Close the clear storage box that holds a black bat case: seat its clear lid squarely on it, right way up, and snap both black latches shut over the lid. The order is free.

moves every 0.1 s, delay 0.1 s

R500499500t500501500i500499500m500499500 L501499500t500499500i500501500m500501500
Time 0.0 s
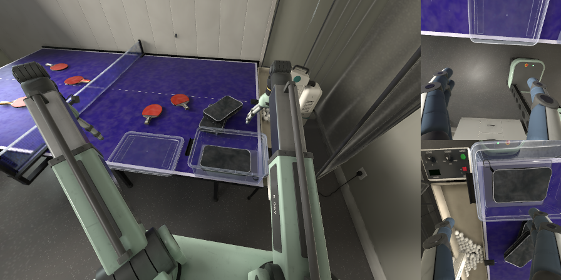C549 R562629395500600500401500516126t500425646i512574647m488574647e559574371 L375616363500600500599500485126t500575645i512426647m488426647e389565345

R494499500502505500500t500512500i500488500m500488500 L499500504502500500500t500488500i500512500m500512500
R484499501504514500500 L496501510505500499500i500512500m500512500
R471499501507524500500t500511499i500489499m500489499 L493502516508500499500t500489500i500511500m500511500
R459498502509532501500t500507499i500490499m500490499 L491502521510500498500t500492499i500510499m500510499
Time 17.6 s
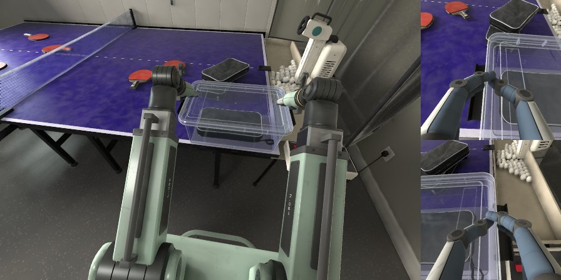C549 R572600385509568572599501486000t500497643i512500643m488517646e562571321 L476600400512569572599498486000t500503643i512500643m488483647e467570336

hold
hold
L499499500
hold
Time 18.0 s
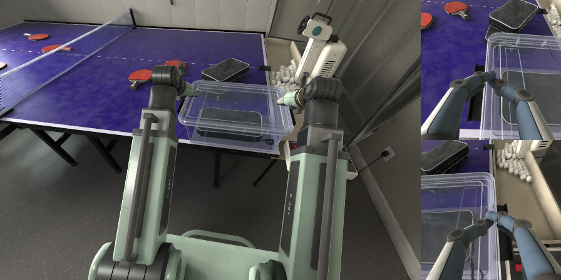C549 R572600385509569572599501486000t500497643i512500643m488517646e562570321 L476600400512569572599498485000t500503643i512500643m488483647e467570335

hold
Rt500515491i500491495m500485494 L499499500500499500500t500478486i500511494m500522491
R500498500t500501500i500499500m500498500 L499498500t500505501i500486504m500500499
R500496500t500498500i500502500m500502500 L499496500t500540505i500460507m500470502
R500494500500500501500t500496500i500503500m500504500 L499494500499499499500t500555503i500443504m500464502
R502493499500500507500t500488500i500512500m500510499 L497493500497500493500t500548502m500458499
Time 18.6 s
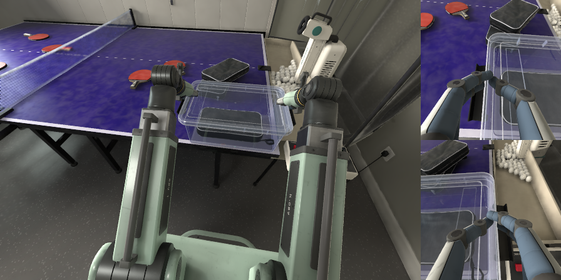C549 R572599385509569572599501486000t500496644i512502644m488518647e562570321 L476599400512569572599498486009t500510645i512489646m488479647e467570335

R504493497499500514500t500476502i500524502m500521500 L495494499495500487500t500530497i500469497m500475497
R505497498499500519500t500467502i500537503m500530500 L494498500494501482500m500488497
R505502499499499522500t500459501i500543502m500537500 L495503500494501480500i500494498
R505507500500499523500t500464500i500539501m500529500 L495507501494502479500m500499500
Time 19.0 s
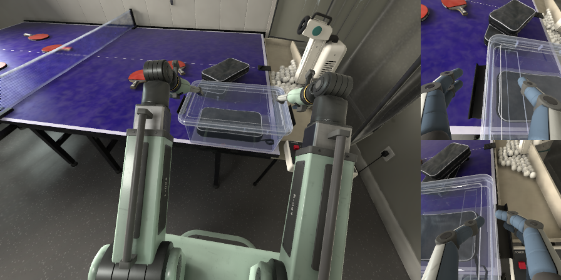C549 R573598385501570571598513486037t500475645i512522646m488536647e566568321 L475598400519570569598486486102t500559646i512441648m488440647e463568337

R505510500500499523500 L496509501493502479500
R505511500500499522500t500488499m500504499 L496511501493502478500
R505512500500499522500m500498499 L496512501493501478500
R505513500500499522500 L495513502493501479500
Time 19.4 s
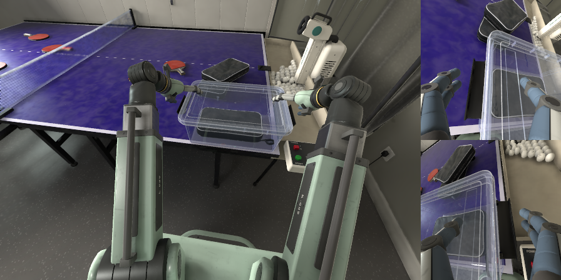C549 R574601385482568571592538487104t500440646i512559647m488563647e576571321 L474601400538568563592462486105t500561646i512439647m488439647e453571340

R504514500499500521500t500499500m500499500 L496514502493501480500
R500515501499500515500 L499515501495501486500
R495514501 L504515499
R489511502 L511511498
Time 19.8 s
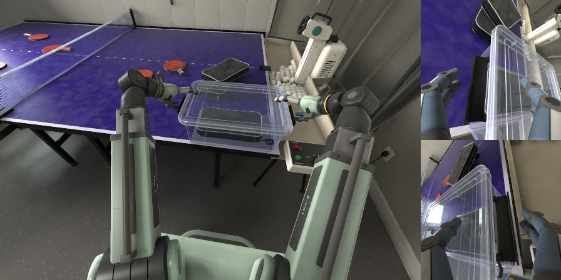C549 R575605385467563571581558487105t500438645i512560647m488561646e584577322 L473605401553562557581442489106t500562646i512439647m488439647e445577343

R485505502500500501500 L515505497500500499500
R488497502 L513497498
R494490501 L506489499
R501482500 L499482500
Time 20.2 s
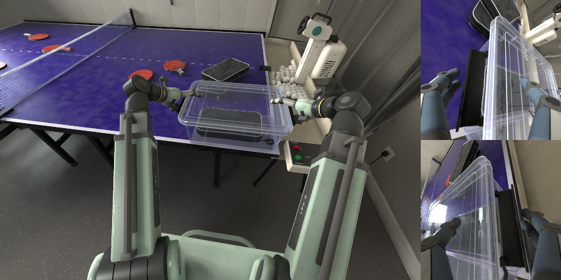C549 R571608386465562570579560487105t500438645i512560647m488561647e582580322 L477608400555561557579440489106t500562646i512439647m488439647e447580343

R506477499 L494478501
R507473499 L493474502
R505472499m500496501 L494472501m500503500
R503472500m500494501 L497472501m500505501
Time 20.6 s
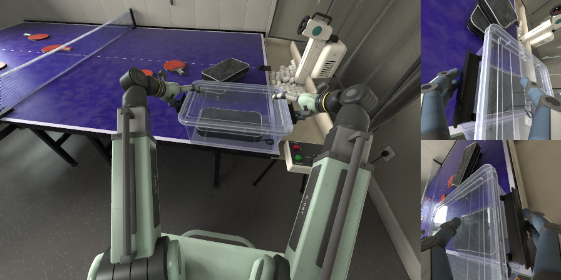C549 R572601385465562570579560487108t500438645i512561647m488565646e583574322 L476601400555561557579440489107t500562646i512439647m488435646e446575343

R500474500 L500474500m500506501
R498478501m500494501 L502478500m500505501
R495483501m500498501 L505482499
R492488501m500501500 L508488499m500499500
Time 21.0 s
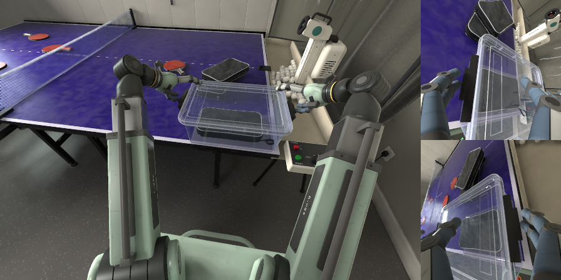C549 R573593385465562570579560487105t500438645i512561647m488560646e584567323 L475593400555561557579440489105t500562646i512439647m488440647e446568344

R488492502 L512493498m500499500
R486496502 L514496498
R484497502 L515498498
R483498502m500493502 L517498497
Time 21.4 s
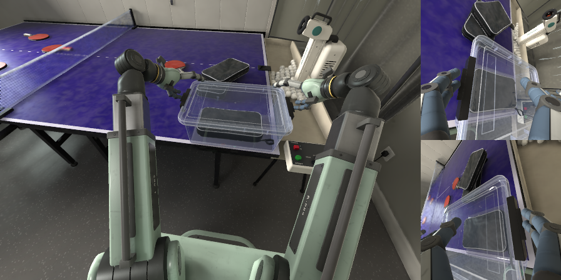C549 R570590386465562571579560487109t500438645i512561647m488567645e581565324 L478590400554562557579440489108t500562646i512439647m488436646e448565344

R483498503m500488503 L517499497m500509502
R485499502m500483504 L514499497m500514504
Rm500477506 Lm500520505
Rm500473507 Lm500525506
